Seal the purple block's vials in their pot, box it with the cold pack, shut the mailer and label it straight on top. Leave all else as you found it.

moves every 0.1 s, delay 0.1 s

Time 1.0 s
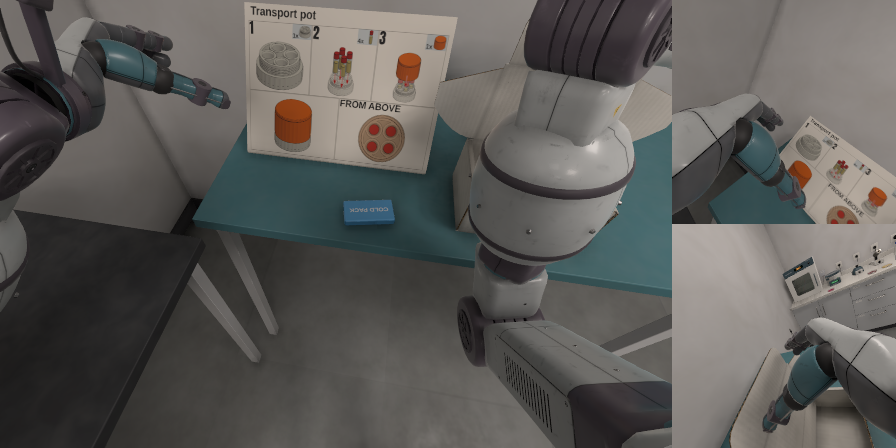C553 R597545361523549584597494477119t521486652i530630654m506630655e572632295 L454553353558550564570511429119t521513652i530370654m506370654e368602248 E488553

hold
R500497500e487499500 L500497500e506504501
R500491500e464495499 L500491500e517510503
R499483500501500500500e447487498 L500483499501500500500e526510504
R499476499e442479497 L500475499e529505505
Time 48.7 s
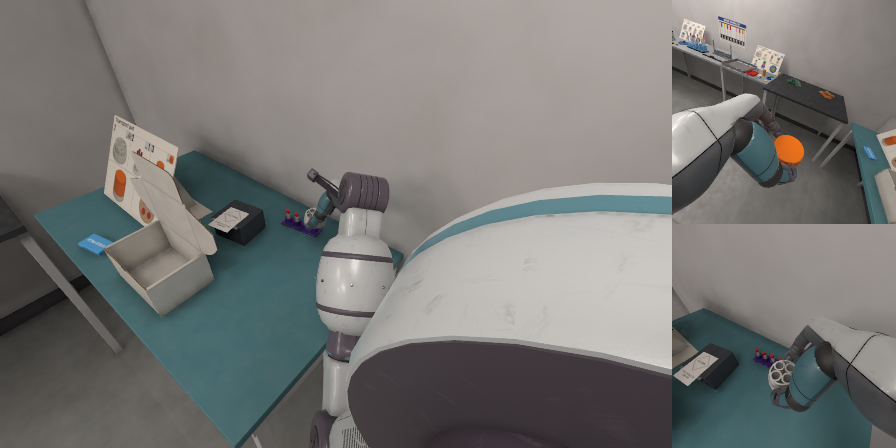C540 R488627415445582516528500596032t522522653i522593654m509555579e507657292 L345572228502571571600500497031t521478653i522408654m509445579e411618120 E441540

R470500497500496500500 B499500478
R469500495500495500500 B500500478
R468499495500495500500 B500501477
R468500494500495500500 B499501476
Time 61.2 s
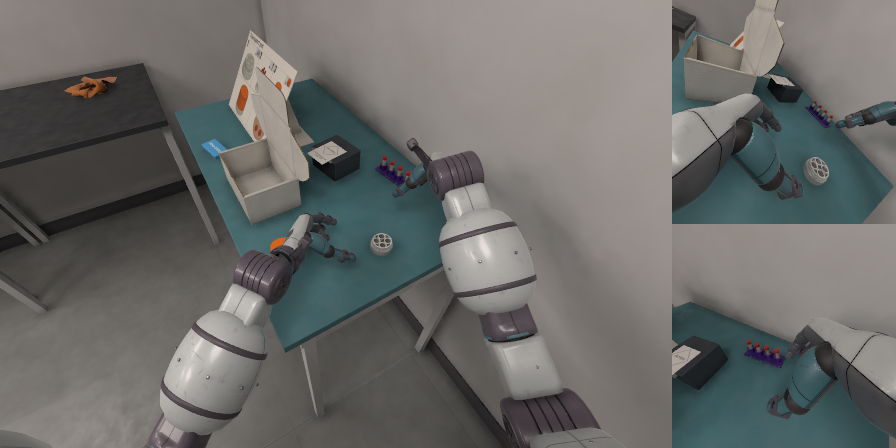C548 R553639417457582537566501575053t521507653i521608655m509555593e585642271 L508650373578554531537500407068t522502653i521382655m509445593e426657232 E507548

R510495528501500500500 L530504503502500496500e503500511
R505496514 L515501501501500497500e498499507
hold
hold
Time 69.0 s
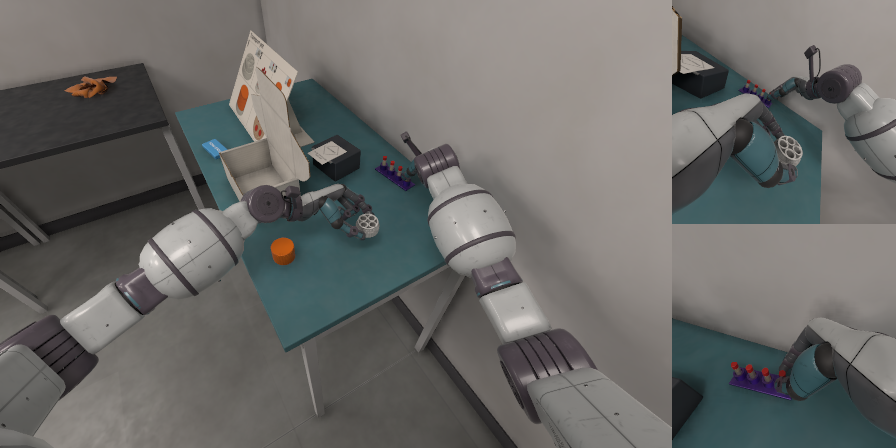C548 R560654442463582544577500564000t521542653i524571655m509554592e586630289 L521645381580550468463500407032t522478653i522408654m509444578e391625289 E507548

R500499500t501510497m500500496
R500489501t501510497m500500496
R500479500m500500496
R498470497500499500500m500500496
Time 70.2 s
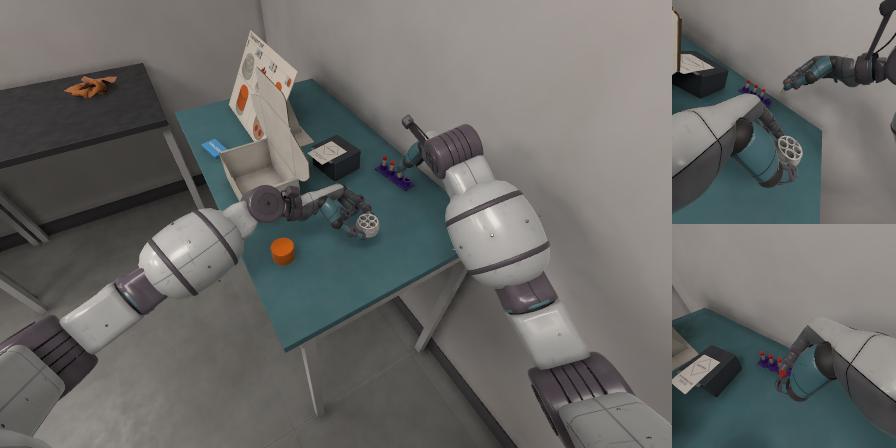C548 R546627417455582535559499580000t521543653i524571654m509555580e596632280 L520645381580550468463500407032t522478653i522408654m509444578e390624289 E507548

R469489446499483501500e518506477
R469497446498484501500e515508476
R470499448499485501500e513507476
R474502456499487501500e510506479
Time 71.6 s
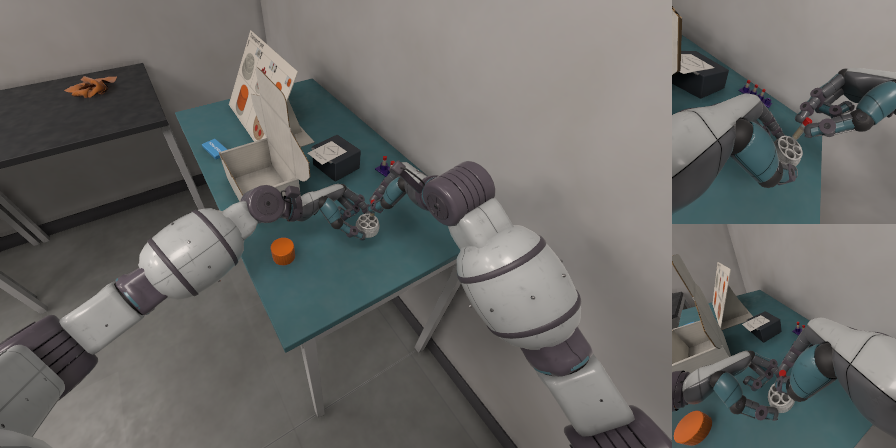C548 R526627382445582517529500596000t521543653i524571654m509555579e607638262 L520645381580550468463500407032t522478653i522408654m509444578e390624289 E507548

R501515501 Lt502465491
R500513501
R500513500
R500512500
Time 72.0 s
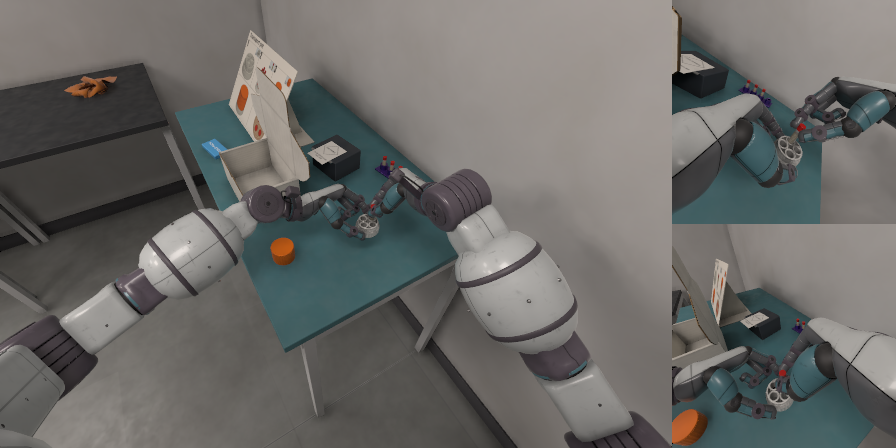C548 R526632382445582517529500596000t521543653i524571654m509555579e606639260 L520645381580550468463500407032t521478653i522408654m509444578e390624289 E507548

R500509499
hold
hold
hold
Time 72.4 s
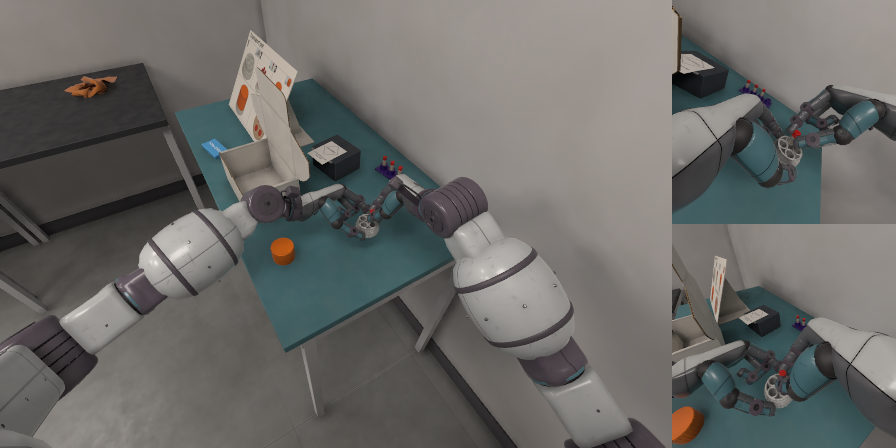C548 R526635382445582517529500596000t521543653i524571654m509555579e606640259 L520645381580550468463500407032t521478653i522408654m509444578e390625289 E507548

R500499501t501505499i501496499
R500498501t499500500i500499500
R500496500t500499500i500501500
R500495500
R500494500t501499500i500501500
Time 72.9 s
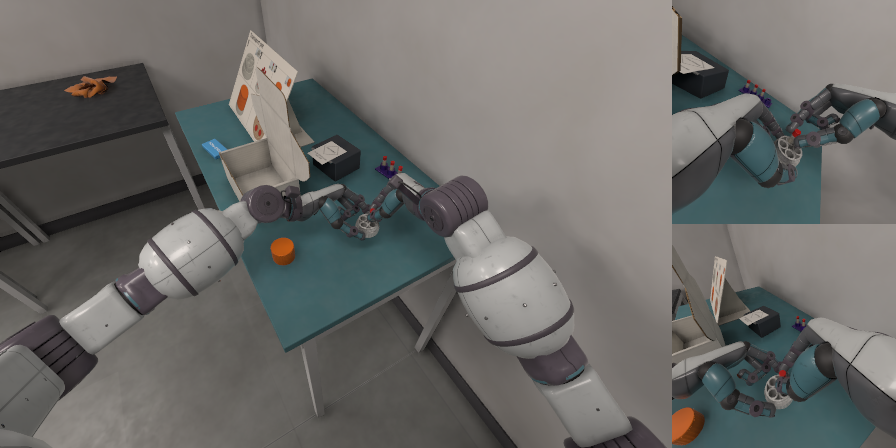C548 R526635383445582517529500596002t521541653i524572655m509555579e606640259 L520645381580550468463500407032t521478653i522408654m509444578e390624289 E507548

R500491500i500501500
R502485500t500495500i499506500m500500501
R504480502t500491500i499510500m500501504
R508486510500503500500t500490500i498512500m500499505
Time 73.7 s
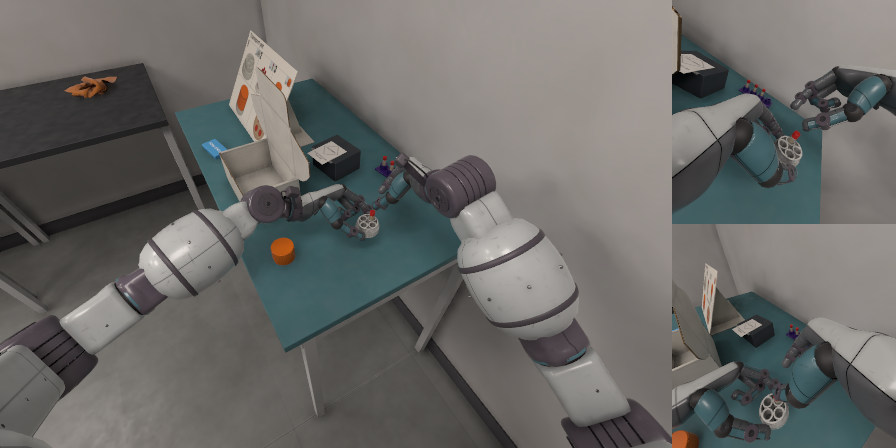C548 R532629392447582522538500593020t521530653i522586655m509554590e604637267 L521645381580550468463500407032t521478653i522408654m509444578e390625289 E507548

R527518551500515499500
R528518553501516499500m500500502e481495523
R528517553501516499500e481493525
R527517553501517499500e478492527
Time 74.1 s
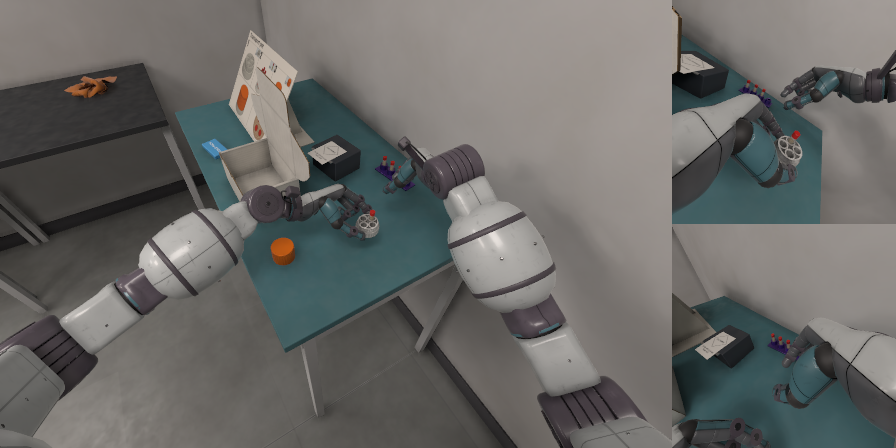C548 R542635411451582530553501585020t521530653i522586655m509554592e598636274 L521645381580550468463500407032t521478653i522408654m509444578e391624289 E507548

R527517552501516499500e477490528
R525516549501515499500e478488528
R522514544501514499500m500500501
R517512533501511499500
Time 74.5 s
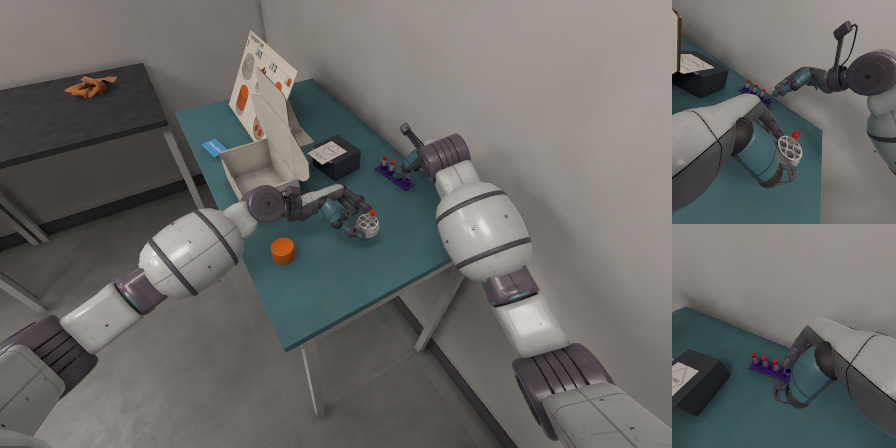C548 R553641432458582539570501572020t521530653i522586655m509555592e590631285 L521645381580550468463500407032t521478653i522408654m509444578e391624289 E507548

R512508522501508499500e495489516
R506503511e503492509
R503500504
hold
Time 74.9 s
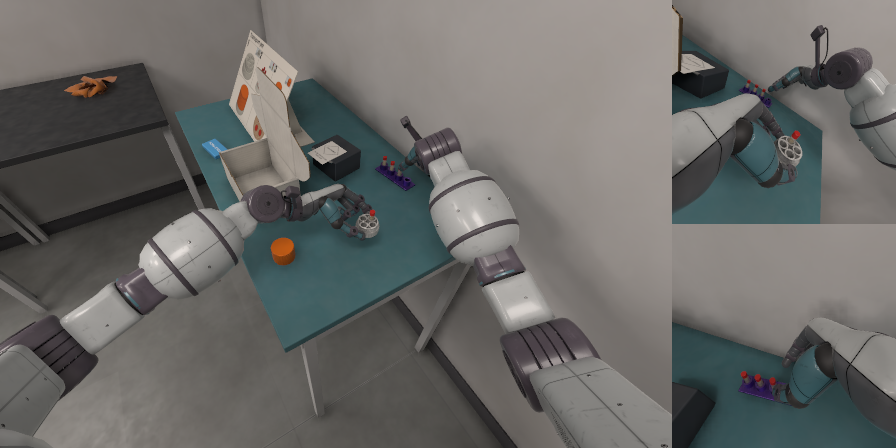C548 R558644443463582544577500564020t521530653i522586655m509555593e587627292 L521645381580550468463500407032t521478653i522408654m509444578e390625289 E507548

R500499500
hold
hold
hold
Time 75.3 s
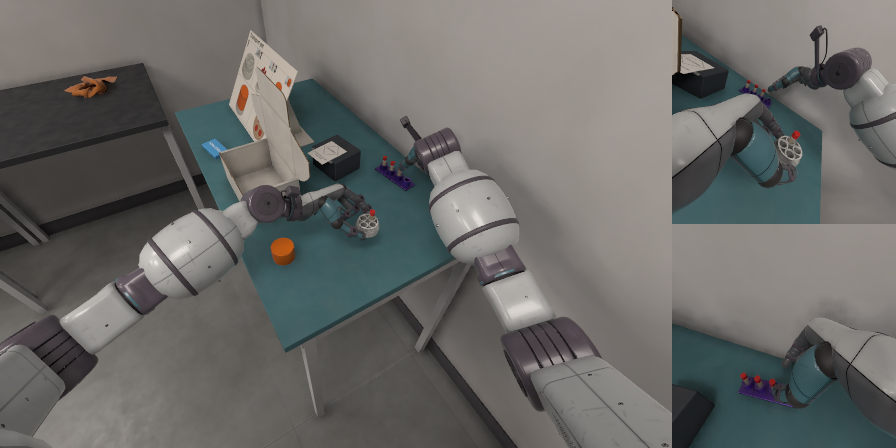C548 R558644443464582544577500563020t521530653i522586655m509555593e587627292 L521645381580550468463500407032t521478653i522408654m509444578e391624289 E507548

R497507504t500503500i500497500
R494514508t500504500i500496500e499495506
R491519511i501496500e503491509 Lt504465491
R493517510t500500501i500499500e501492508
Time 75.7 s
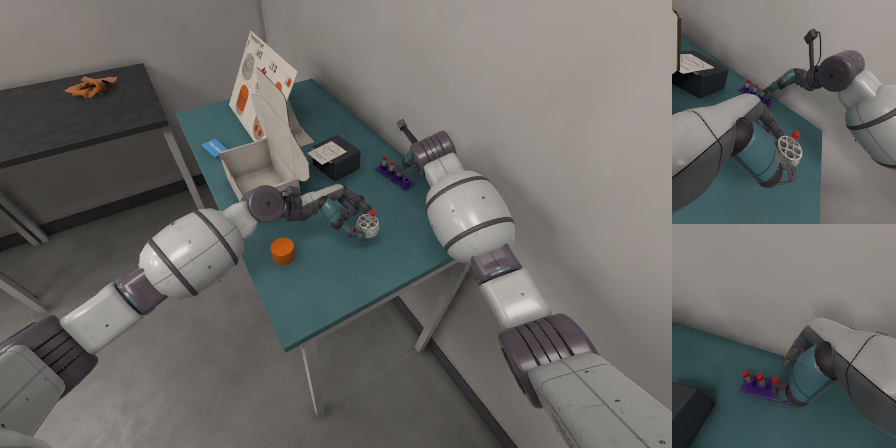C548 R556649446464582544577500563015t521533653i523583655m509555593e587625294 L521645381580550468463500407032t521478653i522408654m509444578e391625289 E507548

R494514508t500503499i500496499m500500498e495496506
R495511505t500501500i500499500m499500500e494499504
R497506503t500502500i500498500
Rt500505499i500495499m500500498
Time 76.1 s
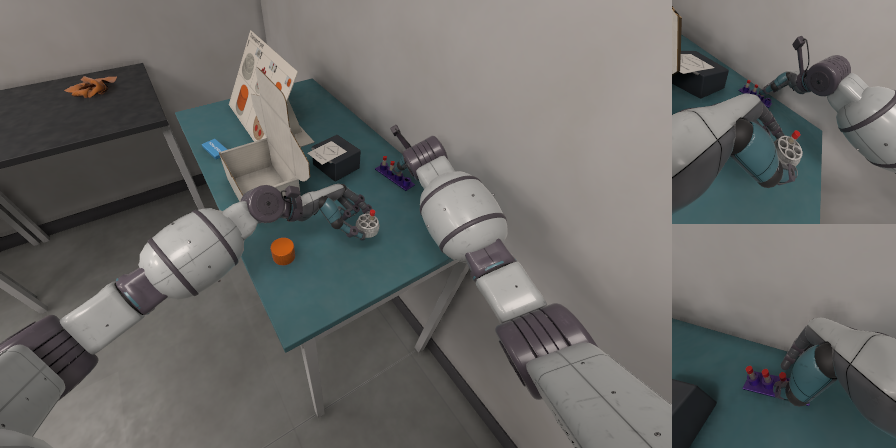C548 R554653448463582544577500563013t522534653i523581654m508555592e586624296 L521645381580550468463500407032t521478653i522408654m509444578e390624289 E507548

Rt500499500i500501500m500500501
Rt500499500m500500501
hold
hold
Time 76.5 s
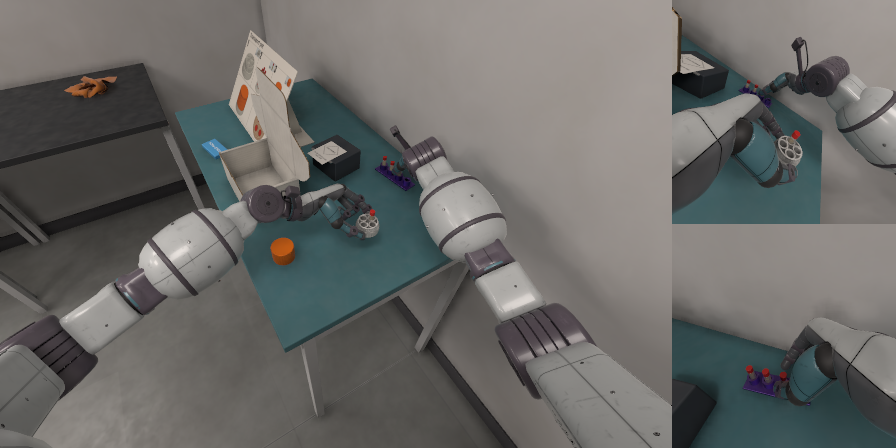C548 R554654448464582544577500563013t521535653i523581655m508555593e585624296 L520645381580550468463500407032t521478653i522408654m509444578e390625289 E507548

Ri500500501
Rt500504500i500497500
Ri500495500
Ri501494500
Rt500503500
Ri501495500
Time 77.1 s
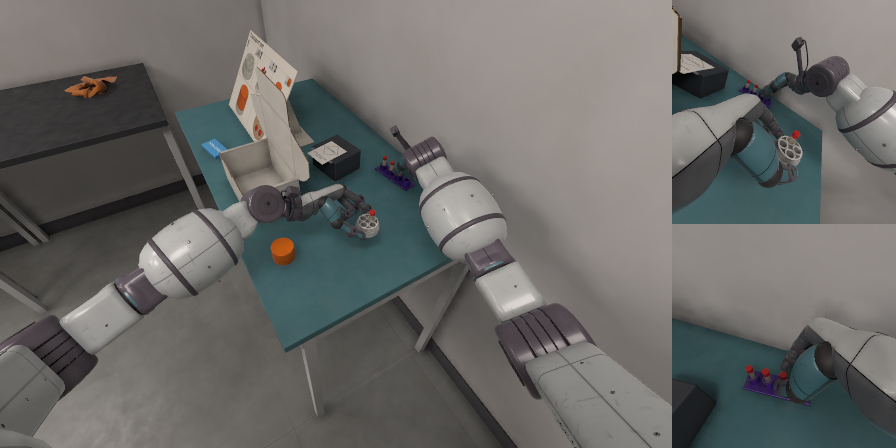C548 R554654448464582544577500563006t522539653i524576655m508555593e585624296 L520645381580550468463500407032t521478653i522408654m509444578e390624289 E507548

Rt500503501i500495500
Rt500503501i500495500
Rt499504500i500495500
Rt499502499i500498499
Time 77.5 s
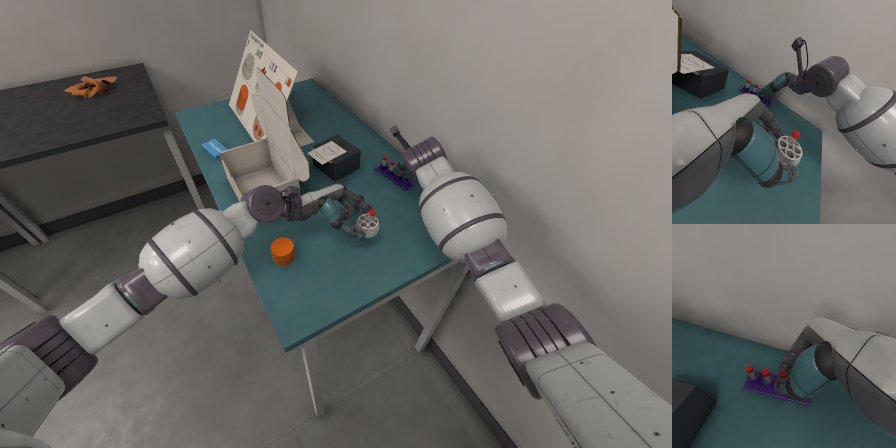C548 R554653448464582544577500563001t522541654i524571655m508555593e585624296 L520645381580550468463500407032t521478653i522408654m509444578e390624289 E507548

Rt500505498i501495498m500500498
Rt501509497i501491497m500499496
R500498500t502511497i502490497
R500488500m500500496
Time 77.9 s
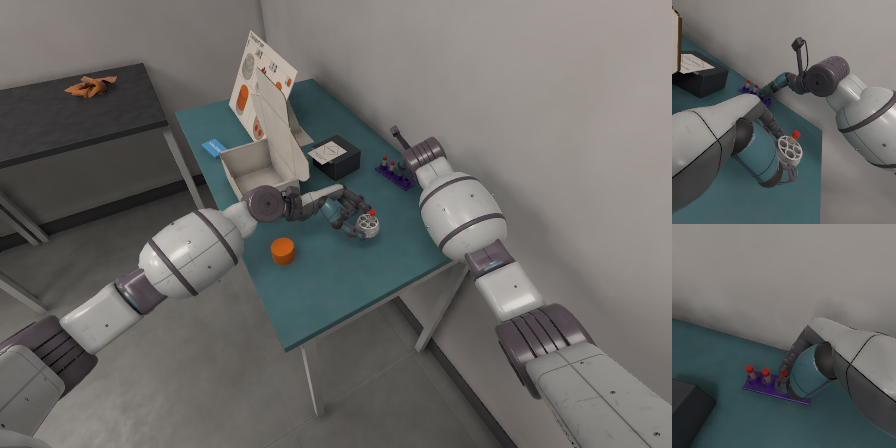C548 R554654448464582544577500563000t521542653i524570655m508554591e585624296 L520645381580550468463500407032t521478653i522408654m509444578e390624289 E507548

R500478499m501500496
R497471495500499500500m501500496
R493473487500496500500i501490496m500500496
R486477474500493500500
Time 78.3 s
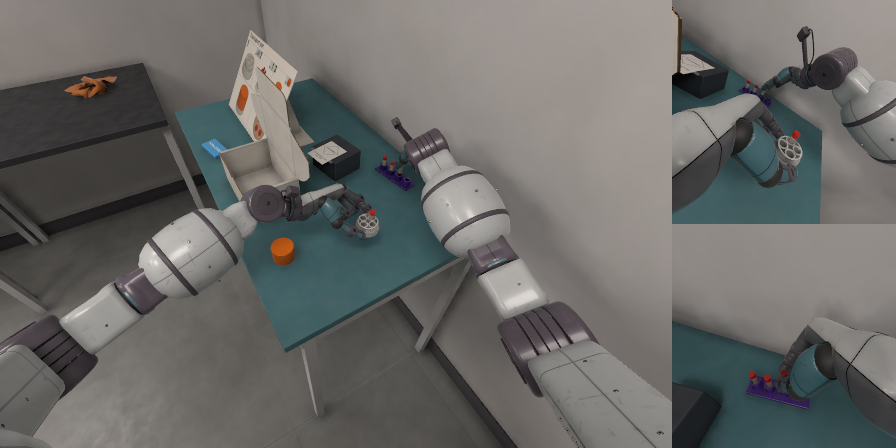C548 R554646447463582544577500564000t521543653i525570655m509554586e586623296 L520645381580550468463500407032t521478653i522408654m509444578e390624289 E507548

R481481461499490500500m500500496e521511478
R475483450499487500500e526513473
R472480444500484501500i501491497m500500497e527512471
R470480441499483501500m500501498e525511471
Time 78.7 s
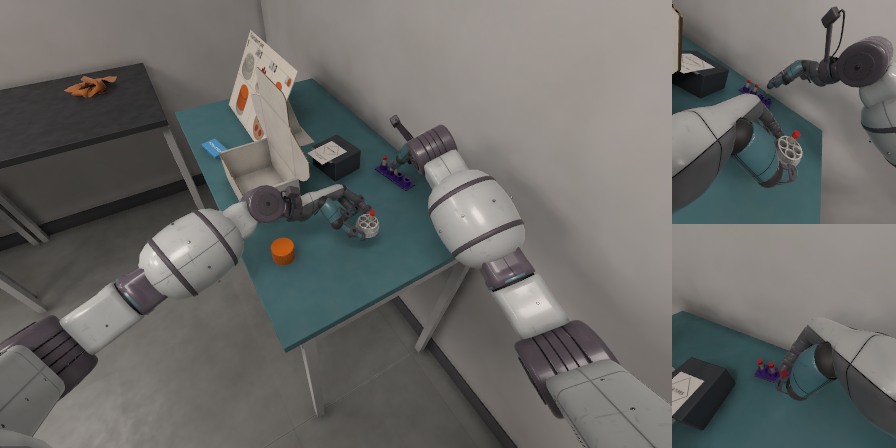C548 R545637430458582539567499574000t521543653i525569654m509554581e596628285 L520645381580550468463500407032t521478653i522408654m509444578e390625289 E507548

R470479441499484501500e524507474
R470480442499484501500e522504477
R469481442499483501500e521503479
R470480444499483501500e519502482
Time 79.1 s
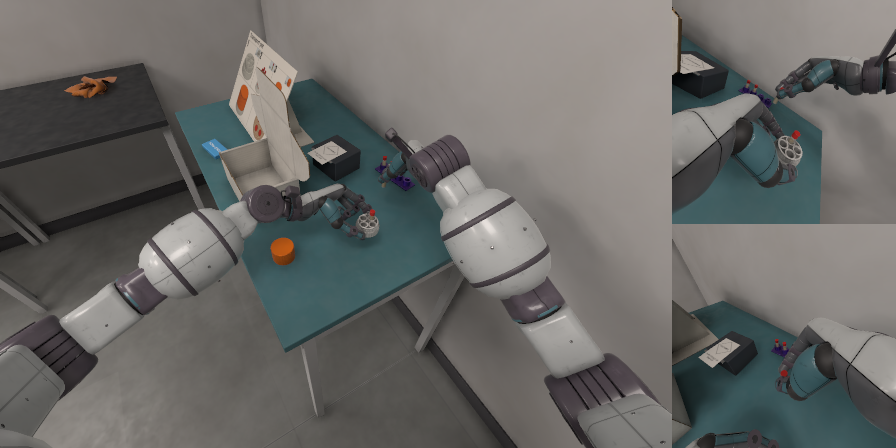C548 R534630409451582530552499586000t521543653i524569654m509555580e603631277 L520645381580550468463500407032t521478653i522408654m509444578e390624289 E507548

R472482447499485501500e516501485
R477488456499488501500
R483496467499490500500
R490509482
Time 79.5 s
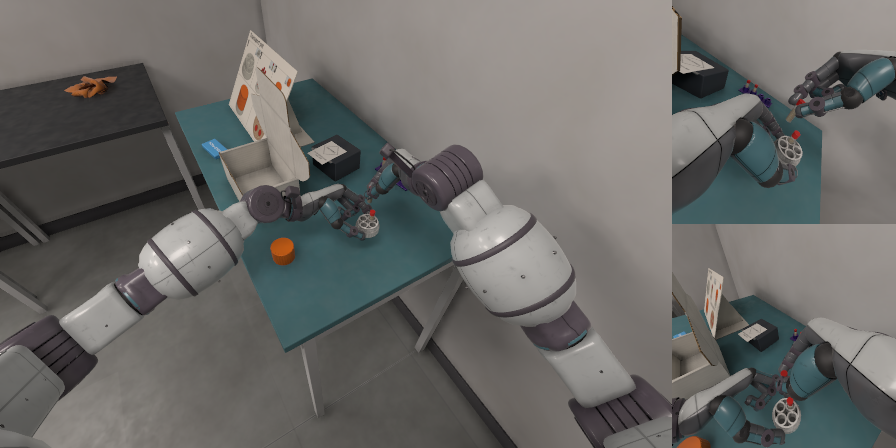C548 R523622387446582521534499594000t521543653i524569654m509555580e609632271 L520645381580550468463500407032t521478653i522408654m509444578e390624289 E507548

R497516494
R500514499499499501500t503511497m500501499
R500506500
R500501500
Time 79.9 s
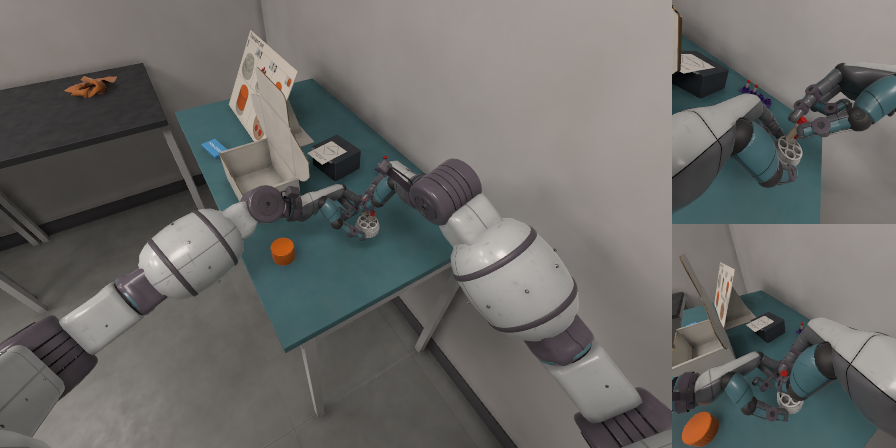C548 R521627382445582517529500596000t521543653i524569654m509555579e610633267 L520645381580550468463500407032t521478653i522408654m509444578e390624288 E507548

hold
hold
R499505501499500498500
R498510501499500497500
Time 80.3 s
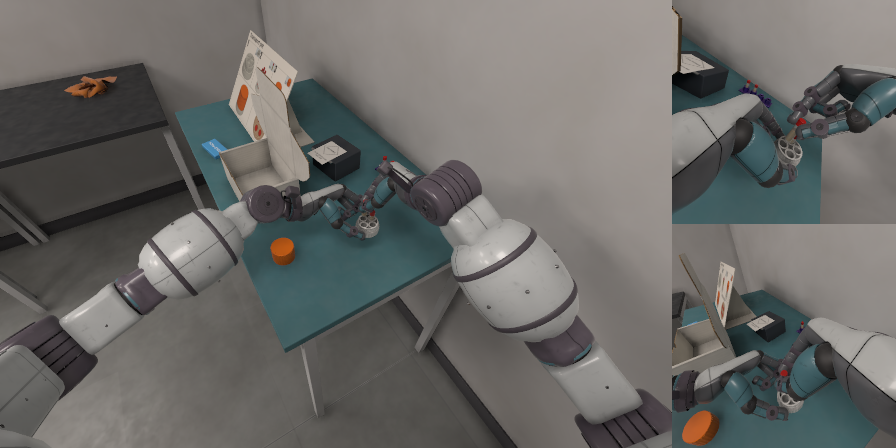C548 R521627382445582517529500596000t521543653i524570654m509556579e610633267 L520645381580550468463500407032t521478653i522408654m509444578e390624289 E507548

R497514501
R498514500
R500513500
R500511500
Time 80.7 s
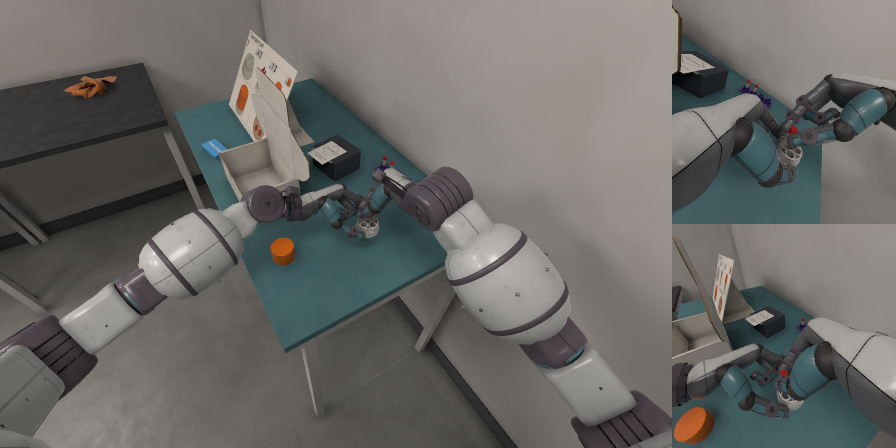C548 R520633382447583516529500596000t521543653i524570654m509556579e609635265 L521645381580550468463500407032t521478653i522408654m509444578e390624289 E507548

R500508500
hold
hold
hold
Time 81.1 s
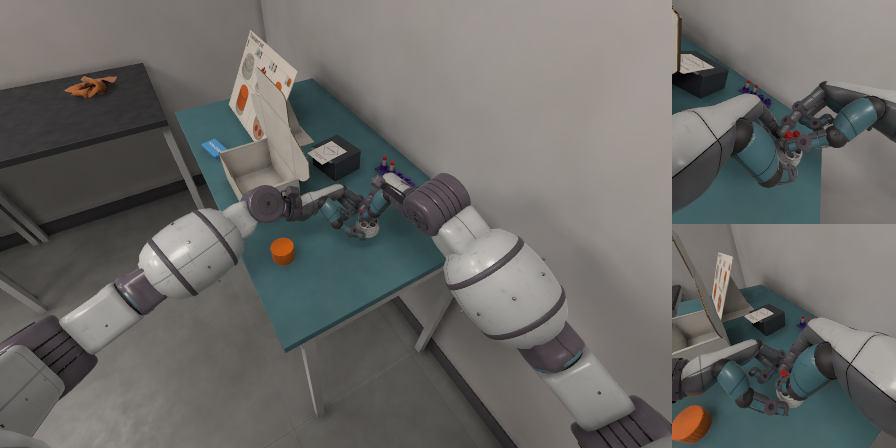C548 R520635382447583516529500596000t521543653i524570654m509556579e609635265 L520645381580550468463500407032t521478653i522408654m509444578e390624289 E507548

R500499500t502505499i501495499
R500498500t500501500i500499500
R500496500t500499500i500500499
R500496500i500501500
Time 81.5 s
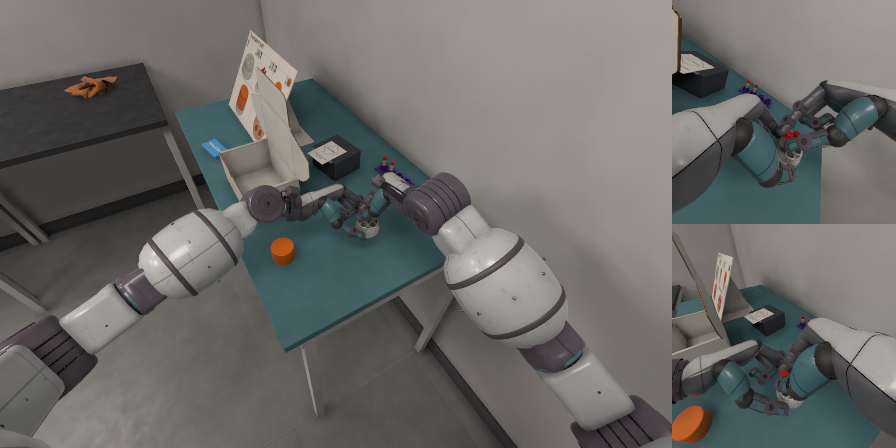C548 R520634382447583516529500596001t521542653i524571655m509556579e609635265 L520645381580550468463500407032t521478653i522408654m509444578e390624289 E507548

R500494500t500499500i500501500
R501491500i500501500
R502483501t500495500i499505500m500500501e504493508
R504479503500501500500t500492500i498510500m500501504e504491511
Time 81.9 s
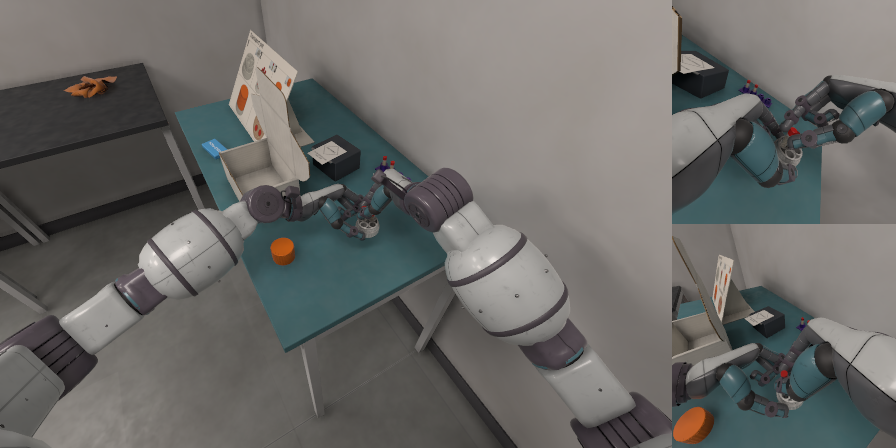C548 R520632382447583516529500596003t521541653i524572655m509556579e609635266 L520645381580550468463500407032t521478653i522408654m509444578e390624289 E507548

R508485512500503500500t500490500i498512500m500498508
R513498523500506500500i499510500m500498510
R518508537500509500500
R522512547501512500500m500500503
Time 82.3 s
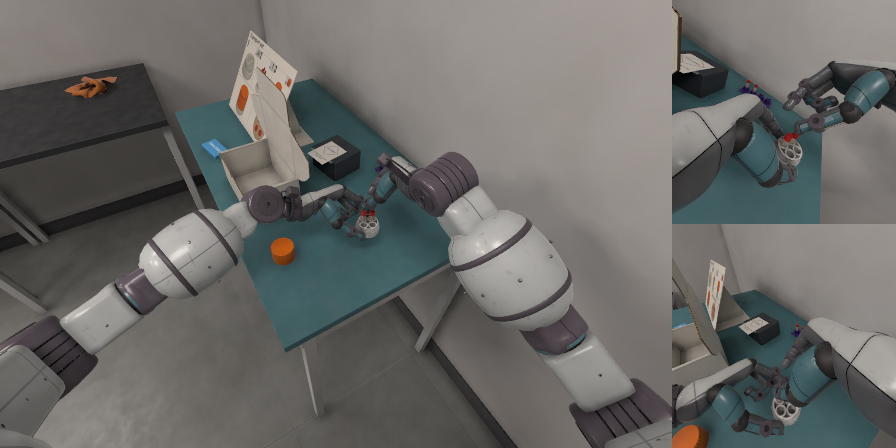C548 R525628392448583520536500593019t521530653i523586655m509554589e608632271 L521645381580550468463500407032t521478653i522408654m509444578e390625289 E507548

R525515554501514500500m500500503e484497519
R528517557501515500500e482495521
R528516558501516500500m500500503e480494524
R528518557501516500500
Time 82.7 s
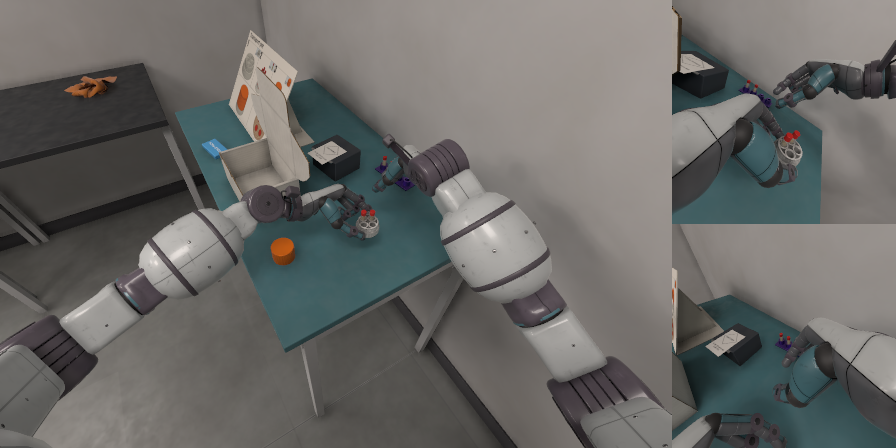C548 R535634412452583528551500586020t521530653i523587655m509554592e603631278 L521645381580550468463500407032t521478653i522408654m509444578e390625289 E507548

R527518557501516500500
R527517557501516500500
R526515554502515500500e475485529
R523515549502514499500e478484528
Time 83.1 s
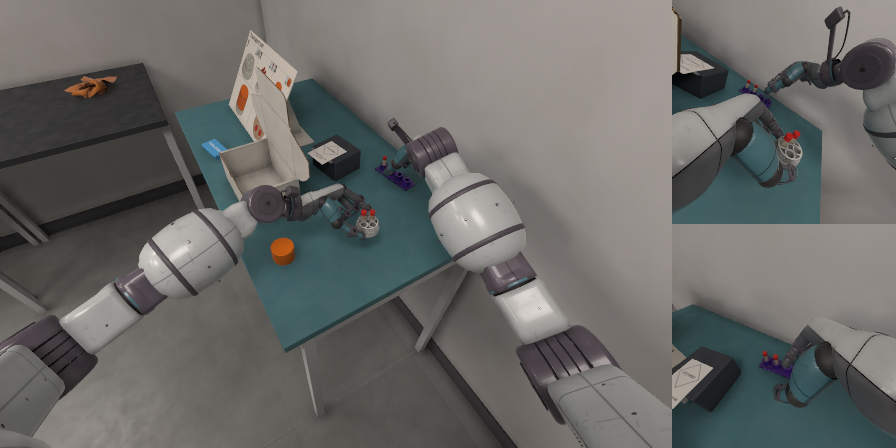C548 R546640435458582538568502573020t521530653i523587655m509554593e593627288 L521645381580550468463500407032t521478653i522408654m509444578e390624289 E507548

R518511538502511499500
R511508525501507499500
R506503512501504499500
hold
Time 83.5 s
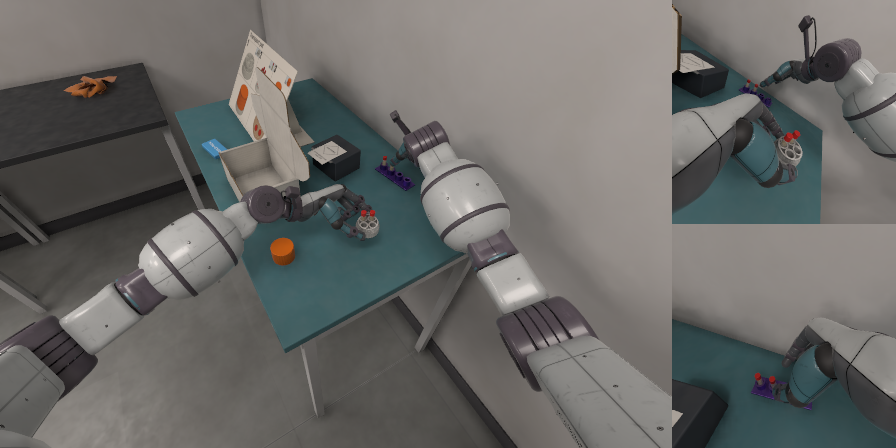C548 R552644449463582543576501564020t521530653i523587655m509554593e586622298 L521645380580550468463500407032t521478653i522408654m509444578e390625288 E507548

R501501500
hold
hold
hold
hold
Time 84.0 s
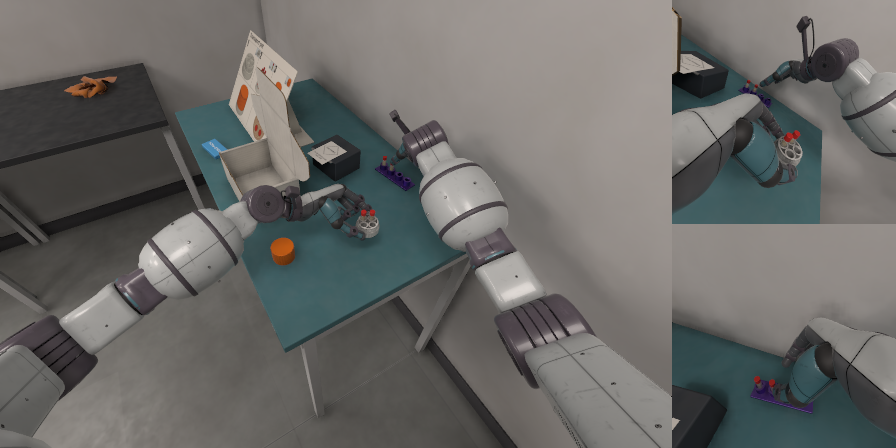C548 R553644450464582544577500564020t521530653i523587655m509554593e585621299 L520645381580550468463500407032t521478653i522408654m509444578e390624288 E507548

R497507503t500504500i500496500
R494514507t501502500i500498500
R492519510t501506499i501494499m500500498
R492517510t500502500i500498500m499500500
